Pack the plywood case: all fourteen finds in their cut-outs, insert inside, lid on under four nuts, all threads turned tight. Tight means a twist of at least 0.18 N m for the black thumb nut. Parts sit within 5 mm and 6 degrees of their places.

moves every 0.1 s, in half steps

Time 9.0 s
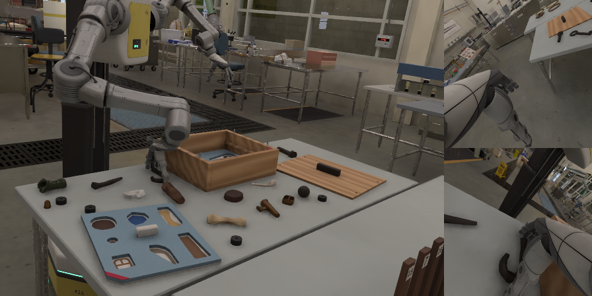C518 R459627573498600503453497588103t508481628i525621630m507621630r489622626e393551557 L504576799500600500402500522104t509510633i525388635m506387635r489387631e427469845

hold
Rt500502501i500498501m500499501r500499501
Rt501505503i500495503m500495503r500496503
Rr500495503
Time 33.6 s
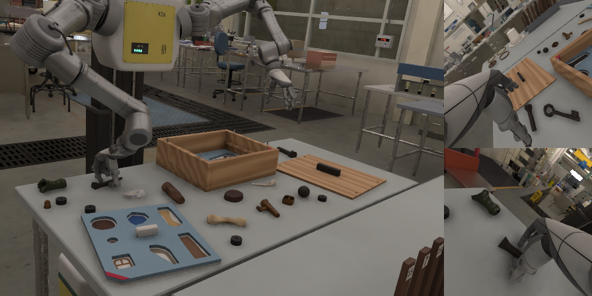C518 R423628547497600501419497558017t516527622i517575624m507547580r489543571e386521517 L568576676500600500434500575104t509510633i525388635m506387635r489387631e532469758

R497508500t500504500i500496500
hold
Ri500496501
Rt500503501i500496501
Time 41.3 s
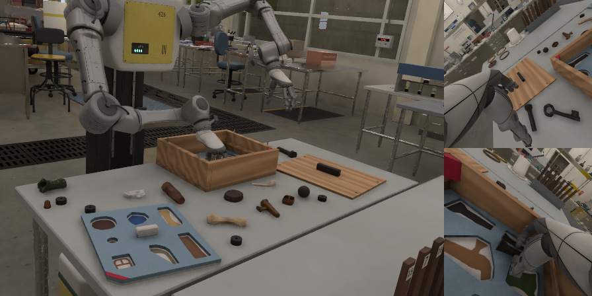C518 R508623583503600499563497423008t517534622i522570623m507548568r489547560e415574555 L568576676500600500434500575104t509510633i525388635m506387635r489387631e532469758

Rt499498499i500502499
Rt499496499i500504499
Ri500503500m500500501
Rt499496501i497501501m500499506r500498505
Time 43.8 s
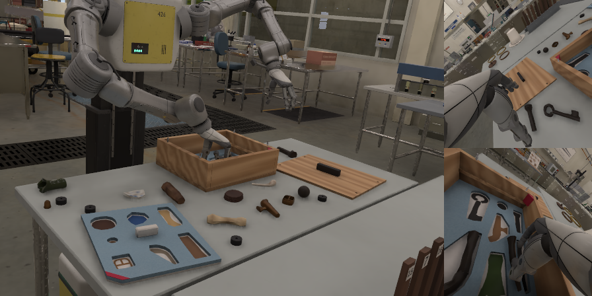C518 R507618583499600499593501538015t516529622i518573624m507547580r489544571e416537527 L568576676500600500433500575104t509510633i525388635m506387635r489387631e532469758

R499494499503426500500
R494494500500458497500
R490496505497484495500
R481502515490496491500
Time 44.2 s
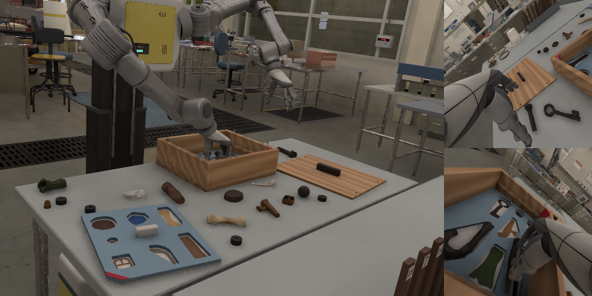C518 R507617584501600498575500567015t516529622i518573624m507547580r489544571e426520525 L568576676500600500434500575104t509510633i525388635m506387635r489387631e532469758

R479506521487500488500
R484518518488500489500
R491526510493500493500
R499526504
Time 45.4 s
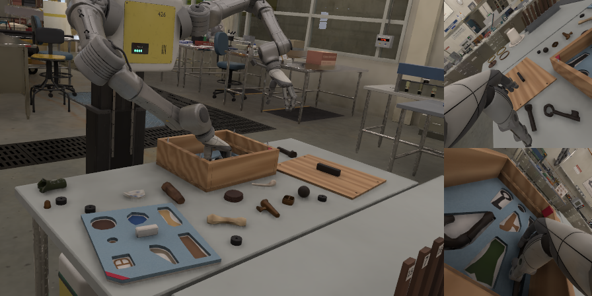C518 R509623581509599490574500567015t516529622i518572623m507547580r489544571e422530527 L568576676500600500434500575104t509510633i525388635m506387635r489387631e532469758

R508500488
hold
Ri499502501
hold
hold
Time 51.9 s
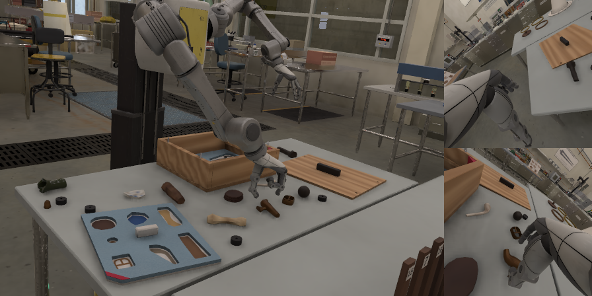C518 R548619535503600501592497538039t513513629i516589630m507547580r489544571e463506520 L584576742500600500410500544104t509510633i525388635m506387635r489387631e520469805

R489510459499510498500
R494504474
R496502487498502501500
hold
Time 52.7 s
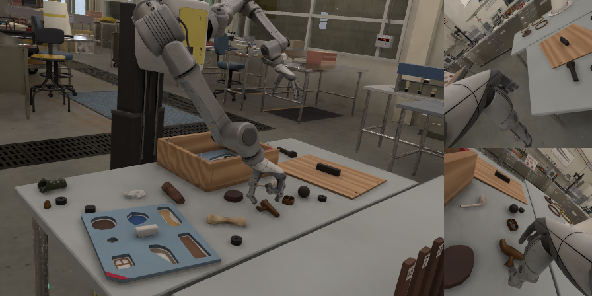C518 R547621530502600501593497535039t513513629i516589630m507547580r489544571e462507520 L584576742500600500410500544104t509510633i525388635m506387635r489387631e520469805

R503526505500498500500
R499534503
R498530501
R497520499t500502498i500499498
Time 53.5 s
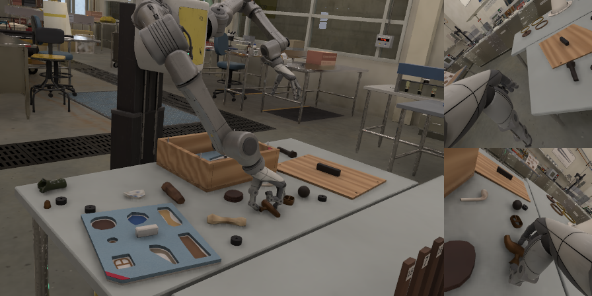C518 R548627530503600501593497536030t514519626i517582628m507547579r489544570e465513521 L584576742500600500410500544104t509510633i525388635m506387635r489387631e521469805

Rt503532491i505469490r500500497
Rt502530491i504470489m500500497r500500497
Rt502529491m500500497r500500497
Rt502529491m500500497r500500497
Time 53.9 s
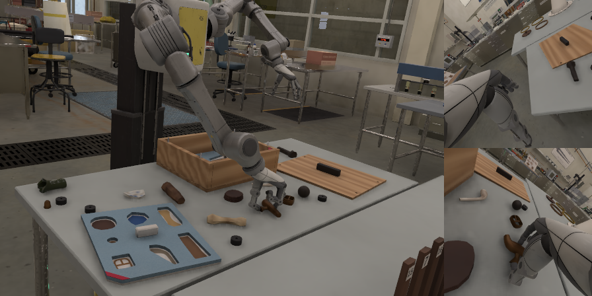C518 R548627530504600501593496536027t515521624i518581627m507547575r489544566e465513521 L584576742500600500410500544104t509510633i525388635m506387635r489387631e521469805

Rt502529492m500500497r500501497
Rt502529493m500500497r500501497
Rt502529493m500500497r500501497
Rt502529493m500500497
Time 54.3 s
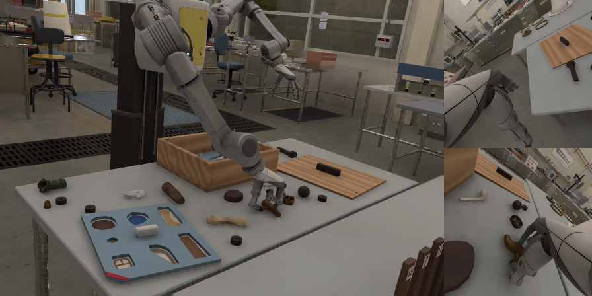C518 R548627531504600501593496536027t515521624i517581627m507547570r489545561e465513521 L584576743500600500410500544104t509510633i525388635m506387635r489387631e521469805

Rt502529493m500501497r500501499
Rt502529493r499502499
Rt502529493
Rt502529493
Rt502529493
R491506500t502529493
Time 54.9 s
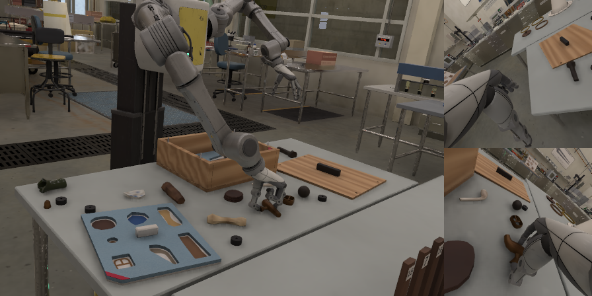C518 R548627531504600501593496536027t515521624i517581627m507548568r488547560e465513521 L584576743500600500410500544104t509510633i525388635m506387635r489387631e521469805

R489496501t502529493
R490478503501498502500t502529492
R491458509500494500500t502529492
R491434522500484500500t502529492
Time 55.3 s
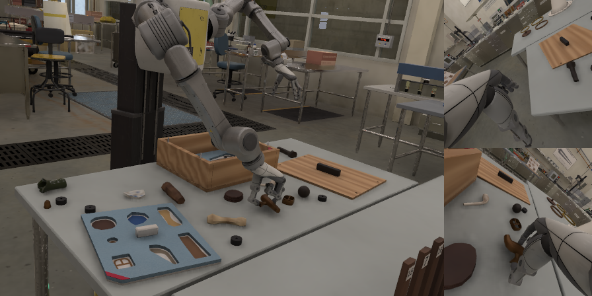C518 R547622532503600501592497539027t515521624i517581627m507548568r488547560e464509520 L584576742500600500410500544104t509510633i525388635m506387635r489387631e520469805

R484422535500476500500t502529492
R480414546500466500500t502529492
R474420555500460500500t502529492
R475436553501462502500t502529492e539422521
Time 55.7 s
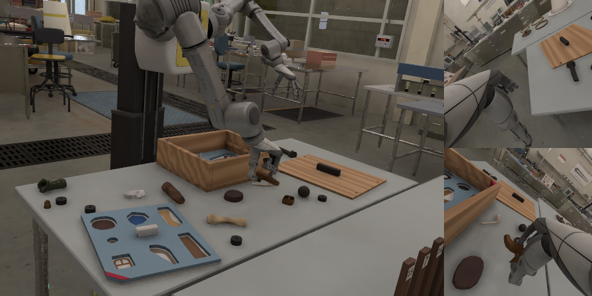C518 R544607540504600501581496558027t515521624i517581627m507548568r488547560e470488522 L584576742500600500410500544104t509510633i525388635m506387635r489387631e520469805

R477456545501466502500t502529492e529450517
R478466542501468502500t502529492e525466514
R479468544501466502500t502529492e520472513
R472470561501454502500t502529492e519480511
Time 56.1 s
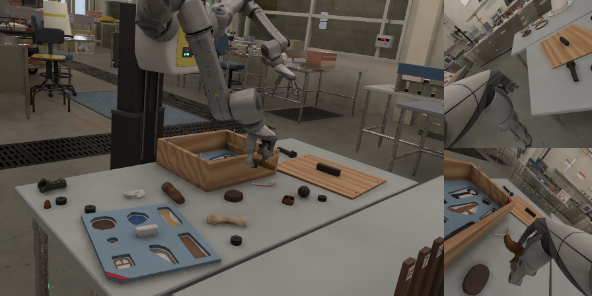C518 R539599551503600501562497578027t515521624i517581627m507548568r488547560e472480524 L584576742500600500410500544104t509510633i525388635m506387635r489387631e520469805

R464474580503442501500t502529492e523488511
R458482587503434501500t502529492e528496511
R458490587500432500500t502529492e536502514
R458496587500432500500t502529492e541510515
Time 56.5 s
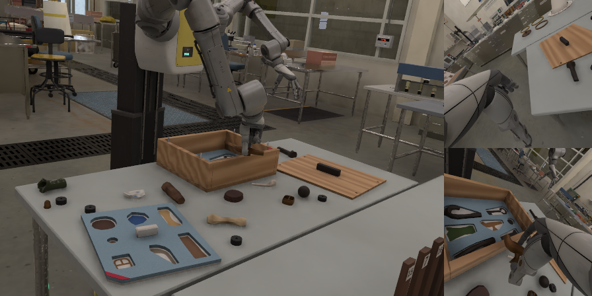C518 R530596568502600502521498598027t515521624i517581627m507548568r488547560e476478526 L584576742500600500410500544104t509510633i525388635m506387635r489387631e520469805

R459496589501434502500t502529492e544516516
R457498590501434502500t502529492e546522517
R458500587503434501500t502529492e550528520
R461506584503436501500t502529492e554534523
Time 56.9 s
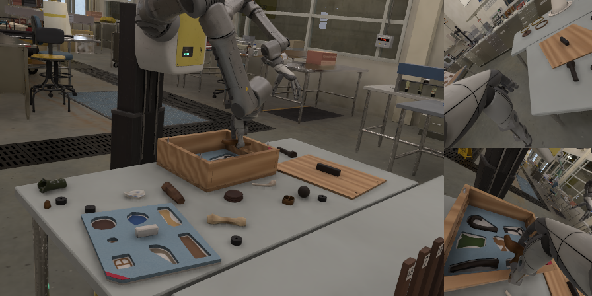C518 R522596587501600503474498597027t515521624i517581627m507548568r488547560e485481530 L584576742500600500410500544104t509510633i525388635m506387635r489387631e520469805

R462514577501442502500t502529492e554540524
R468528567501450502500t502529492e552550524
R474542555501458502500t502529492e547566524
R480558541501468502500t502529492e539574521
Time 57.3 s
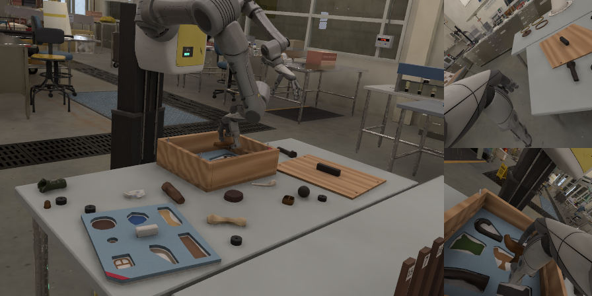C518 R517604600499600503443497582027t515521624i517581627m507548568r488547560e495491534 L584576742500600500410500544104t509510633i525388635m506387635r489387631e520469805

R485566528502478499500t502529492
R490564516502488499500t502529492
R495554507500494500500t502529492
R496538502t502528492
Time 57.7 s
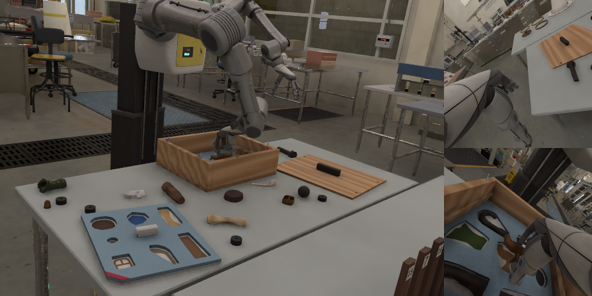C518 R515616603498600503436497577027t515521624i517581627m507548568r488547560e501504538 L584576742500600500410500544104t509510633i525388635m506387635r489387631e520469805

R496522500t502528492
R496508500t502529492
R497502499t502529492
Rt502529492
Rt502528492
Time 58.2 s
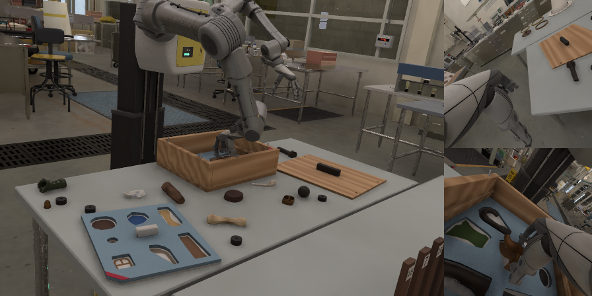C518 R515619603499600503436497577027t515521624i517581627m507548568r488547560e501507539 L584576742500600500410500544104t509510633i525388635m506387635r489387631e520469805

Rt502528492
R501504497498498501500t502529492
R501512497496496502500t502529492
R502516499496496502500t502529492
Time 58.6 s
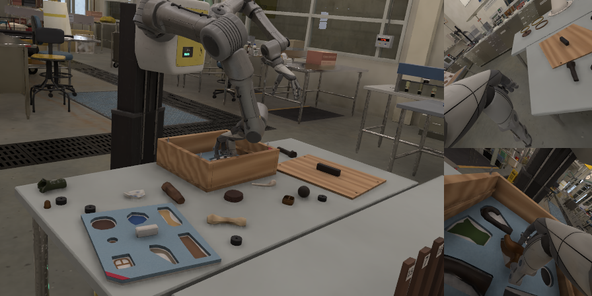C518 R515621603498600501435497576027t515521624i517581627m507548568r488547560e503508540 L584576742500600500410500544104t509510633i525388635m506387635r489387631e520469805

R500514500496496502500t501521496i503477493
R500502500t500507499i501492498
R499490498t500500499i500500501
R497490499t500500499i500501501
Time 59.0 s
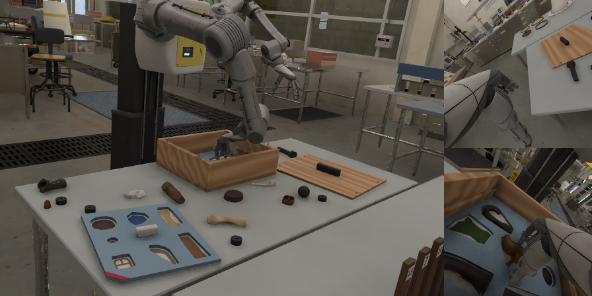C518 R516621603497600500434498575030t514519624i517583628m507548568r488547560e504508541 L584576742500600500410500544104t509510633i525388635m506387635r489387631e520469805

Rt500500499i500500502
Rt500499500i500500502
Rt500496500i500504504m500499503r500499503
R497498499t498492504i499509505m500499506r500499505
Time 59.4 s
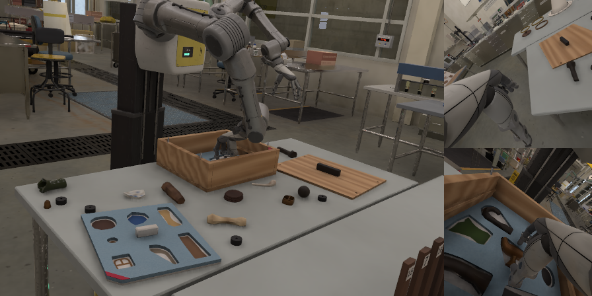C518 R516621603497600500434498575033t514517624i517586632m507548570r489546562e504507541 L584576742500600500410500544104t509510633i525388635m506387635r489387631e520469805

R497492499m500500506r500499506
R497484499t499496503i500506501m500500507r500499506
R497470499i500502499m500500506r501499505
R497454499i500500498m500499505r501498504
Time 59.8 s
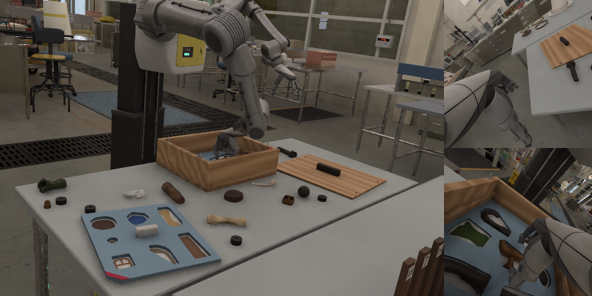C518 R516616603497600500434498575041t513512628i516592634m507547578r489545569e504505541 L584576742500600500410500544104t509510633i525388635m506387635r489387631e520469805

R498438501i500498497
R497424499t500501500
R497418499i500498497r500500501
R497420499
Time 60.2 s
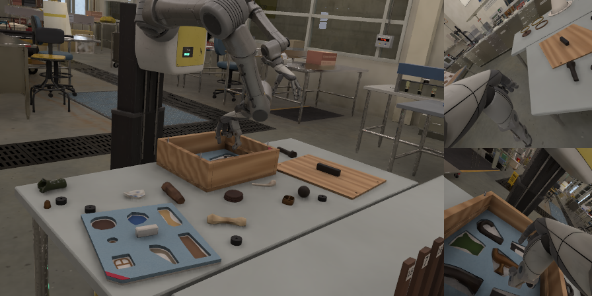C518 R516601603497600500434498575038t513513628i516589630m507547580r489544571e501493538 L584576742500600500410500544104t509510633i525388635m506387635r489387631e520469805

R497432499
R499446498 L497498499
R499462498
R497478499
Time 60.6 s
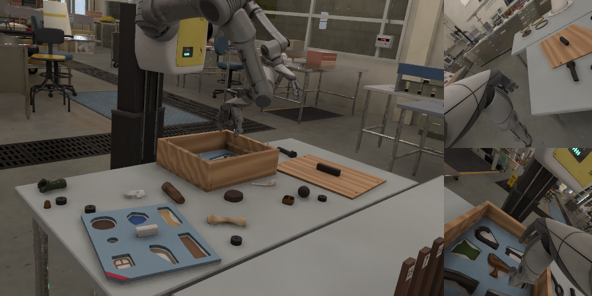C518 R516590603497600500434498575038t513513628i516589629m507547580r489544571e498484537 L584576742500600500410500544104t509510633i525388635m506387635r489387631e520469805

R497490499
hold
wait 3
R498498501
R503498510504502498500e507500505
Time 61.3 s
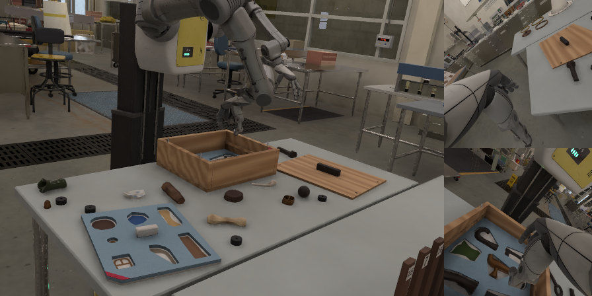C518 R516590603497600500434498575038t513513628i516589629m507547580r489544571e498483537 L584576742500600500410500544104t509510633i525388635m506387635r489387631e520469805

R517496530511504495500e510504506
R535490558519508488500e512514507
R554484587527516482500e515524508
R574472610535522476500e514532506
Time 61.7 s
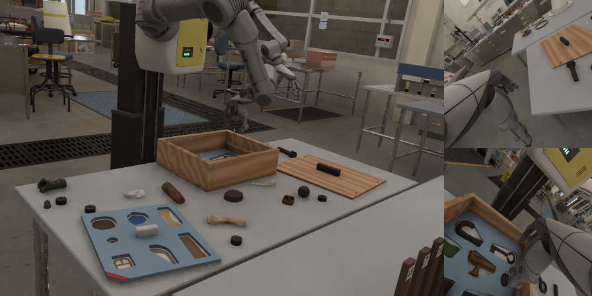C518 R524588615504599512438493578038t513513628i516589629m507547580r489544571e501485539 L584576742500600500410500544104t509510633i525388635m506387635r489387631e520469805

R596460627540530472500e518544509
R610448633541538471500e522548514
R623440627540544469500e522554514
R628438611537552471500e521566512
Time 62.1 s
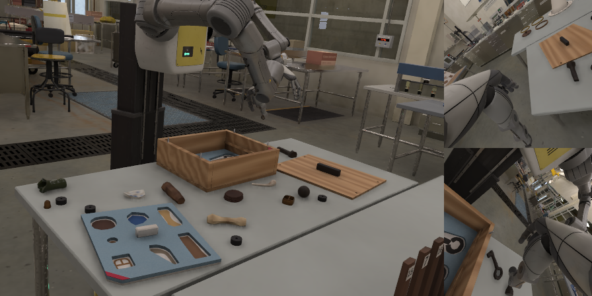C518 R548578643528590534457480588038t513513628i516589629m507547580r489544571e506493543 L584576742500600500410500544104t509510633i525388635m506387635r489387631e521469805

R629440590530558479500e520572517
R617452565521558488500e516578519
R597472544510556497500e516580523
R569494526500552509500e511584523
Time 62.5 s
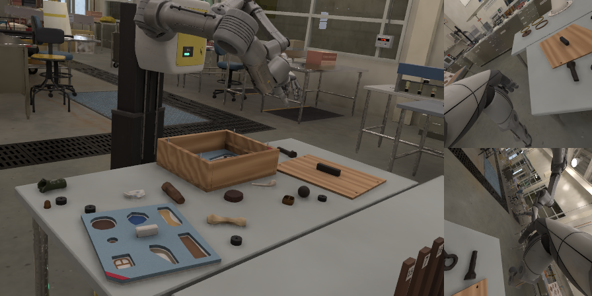C518 R574568658548582530492469595038t513513628i516589629m507547580r489544571e511506548 L584576742500600500410500544104t509510633i525388635m506387635r489387631e520469805

R535514516492542520500e508586525
R500526513486530529500e507580528
R470532512482516536500e505574529
R445532516482504540500e506564530
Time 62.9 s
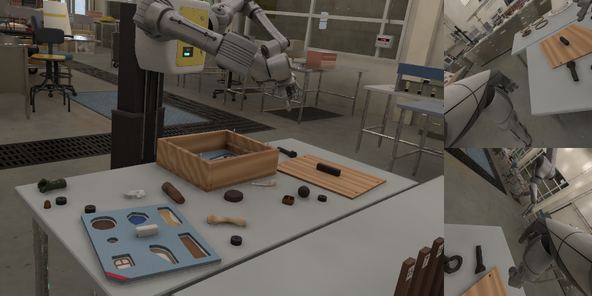C518 R576574660535593513519480596038t513513628i516589629m507547580r489544571e513521553 L584576742500600500410500544104t509510633i525388635m506387635r489387631e520469805

R430526517484494539500e505554529
R425518515486486536500e504544527
R426510512490482529500e503536523
R436502509492482524500e503526519
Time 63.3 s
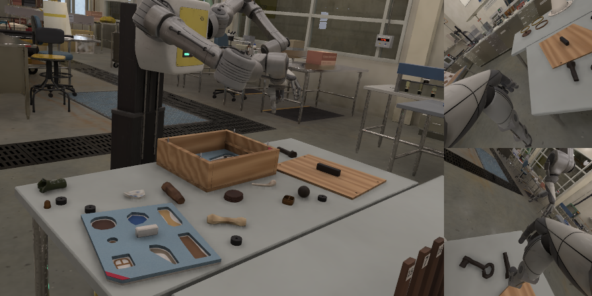C518 R560579663510599505515494599038t513513628i516589629m507547580r489544571e513531558 L584576742500600500410500544104t509510633i525388635m506387635r489387631e520469805

R451498504494484519500e503518516
R468498502497490513500e504510512
R485498501e504504507
hold
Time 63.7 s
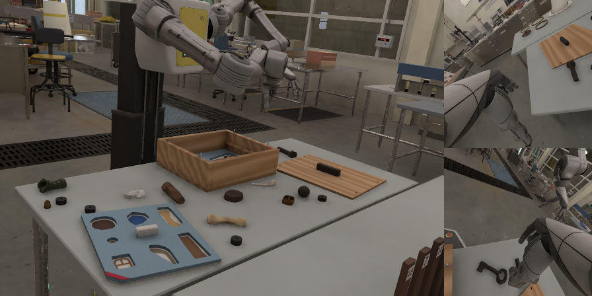C518 R553579664500600503507497600038t513513628i516589629m507547580r489544571e513534560 L584576742500600500410500544104t509510633i525388635m506387635r489387631e520469805

hold
hold
R497506499t500501499i500499499
R497520499t501503497i500498499
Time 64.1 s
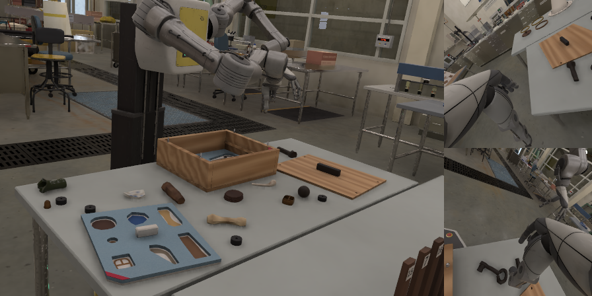C518 R553580664500600503507497600037t513514627i516588629m507547580r489544571e513534560 L584576742500600500410500544104t509510633i525388635m506387635r489387631e520469805

R497540499t501508499i501491499m500500499r500500499
R497560499t500500499i500499499m500500501r499500500
R497582499t500502500i500498499m500501500r499500500
R496598500t500510499i501490498m500500498r500500498
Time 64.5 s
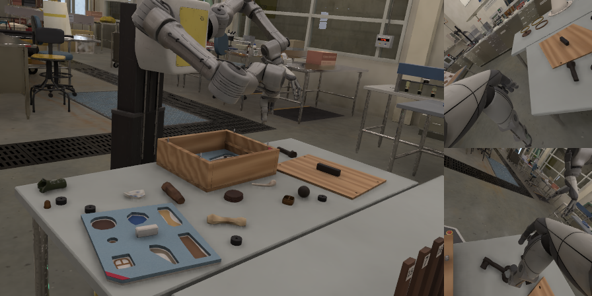C518 R553594664500600503507497600032t514517626i517584628m507547580r489544571e510541561 L584576742500600500410500544104t509510633i525388635m506387635r489387631e520469805

R497606499t500499498i500500498m499500500r501500500
R497606499t500504499i501496498m500500499r501500499
R497590499499498498500t499494499i499507499m500500502r500500501
R496572500
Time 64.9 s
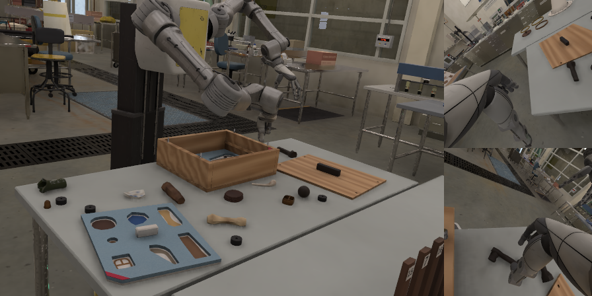C518 R553615664500600502507498600029t514519625i517582626m507547580r489544571e506552566 L584576742500600500410500544104t509510633i525388635m506387635r489387631e520469805

R497548499m500500501
R497528499
R497512499t500499500
hold
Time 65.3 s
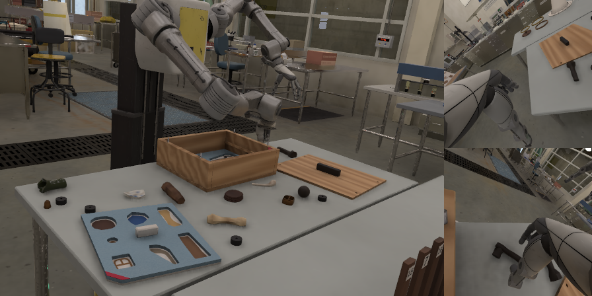C518 R553621664500600502507498600033t514517625i516585625m507547580r489544571e504556567 L584576742500600500410500544104t509510633i525388635m506387635r489387631e520469805

hold
hold
R500504500
R500512500
R500524500
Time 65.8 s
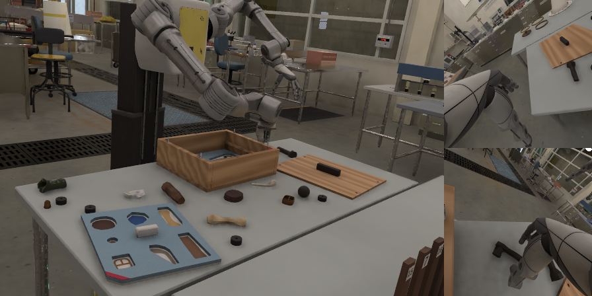C518 R553623664500600502507498600033t514516624i516585625m507547580r489544571e504556568 L584576742500600500410500544104t509510633i525388635m506387635r489387631e520469805

R497532499
R497528499
R497518499t500502498i500498498
R497510499t500502500i500497500
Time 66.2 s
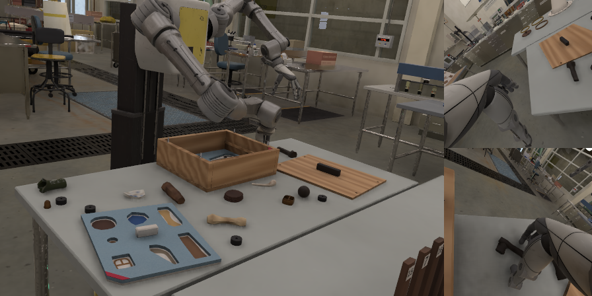C518 R554628664500600502507498600032t514516623i516584624m507547580r489544571e503558569 L584576742500600500410500544104t509510633i525388635m506387635r489387631e520469805

R497510499t500510500i501491499m500500498r500500498
R496510502503500501500t501518498i502484496m500500496r500500497
Rt502527495i504476492r500500497
R496510500t502525493i504479490m500500497r500500497
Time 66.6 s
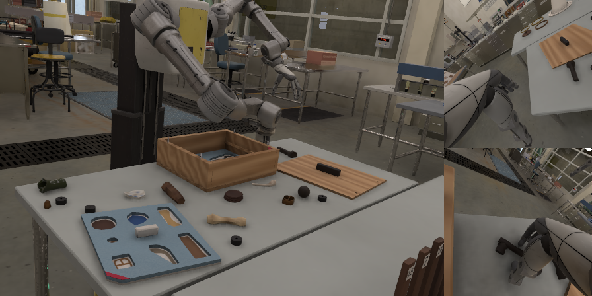C518 R554628664500600502507498600022t515523622i517576623m507547577r489544568e503558570 L584576742500600500410500544104t509510633i525388635m506387635r489387631e521469805

Rt502524494i504479491m500500497r500500497
Rt502525494i504479491m500500497r500500497
Rt502525494m500500497r500501497
R496506500500500500500t502525494m500500497r500501497
